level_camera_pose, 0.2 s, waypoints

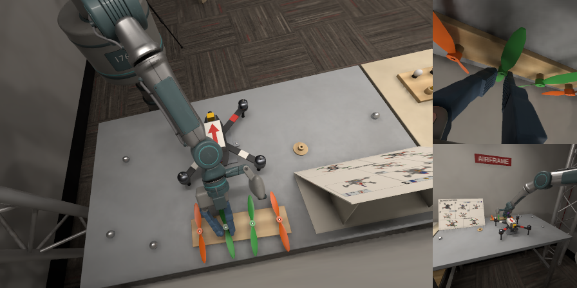R -42 640 41, 18 68 -71, 97 -1 24, 16. Base. Camera 684, -11 89 45, 99 12 0
R490660260518568429597499524016 B500500500

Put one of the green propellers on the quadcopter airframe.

R490655261518568429597499524000
